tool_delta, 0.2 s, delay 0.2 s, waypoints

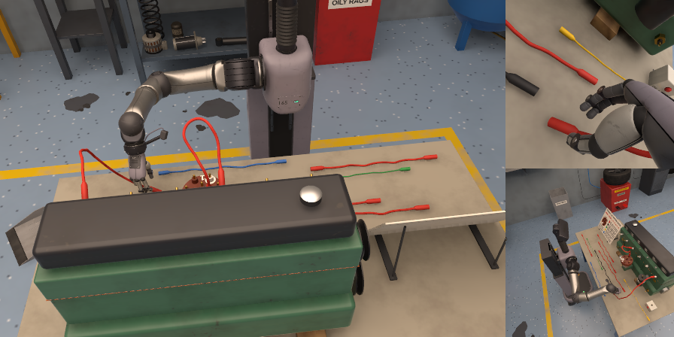R -360 1037 945, 13 97 22, -12 24 -96, 31, tips 12 18 104, 20 61 105, 5 61 105, -8 34 56. Base. Camera 1102, -3 72 69, 100 4 0

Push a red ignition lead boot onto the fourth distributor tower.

R497500536502501501501t500500500i500500500m500500500r500500501 B500499500
